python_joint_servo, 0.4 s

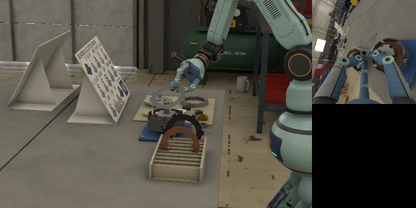R joints 36 22 132 88 72 18, 415 -30 168, 59 72 -38, -22 -31 -93, 7, tips 0 -4 145, 12 9 147, -12 8 146. Torso joints 271. Base. Camera 548 1740 644, -3 -96 -29, -100 3 1
arm.servo_j([0.621, 0.393, 2.309, 1.536, 1.263, 0.318])
arm.gripper.move(0.007)
arm.move_thumb(0.000, -0.004, 0.145)
arm.move_index(0.012, 0.009, 0.147)
arm.move_middle(-0.012, 0.008, 0.146)
torso.move(0.271)
base.move(0.000, 0.000, 0.000)

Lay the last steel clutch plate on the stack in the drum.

arm.servo_j([0.681, 0.584, 2.265, 1.567, 1.368, 0.184])
arm.gripper.move(0.006)
arm.move_thumb(0.000, 0.010, 0.136)
arm.move_index(0.009, -0.006, 0.141)
arm.move_middle(-0.010, -0.006, 0.141)
